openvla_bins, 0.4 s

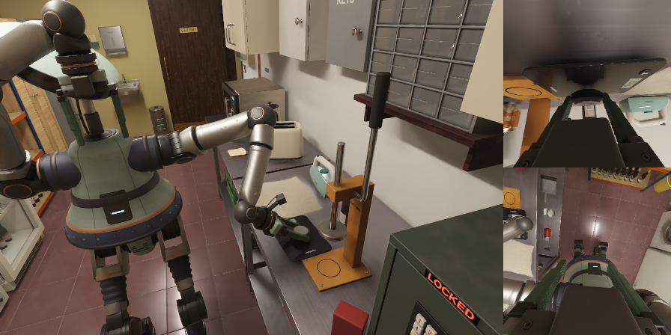R -332 -71 623, 6 88 48, -93 22 -28, 80. L 158 209 905, 77 37 52, -36 -42 83, 57. Camera 668, -6 -88 -48

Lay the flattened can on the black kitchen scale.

128 128 128 128 128 128 255 128 134 131 128 127 127 255
